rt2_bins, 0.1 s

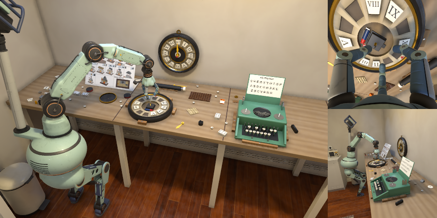R 400 -419 884, 1 -1 -100, 100 2 1, 56, tips 0 -36 147, 31 18 147, -31 18 146. Base. Camera -974 -926 1858, 77 22 -60, 27 -96 -2

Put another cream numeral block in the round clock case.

0 128 128 128 128 128 128 155 128 128 128 128 128 128 128 128 128 138 141 128
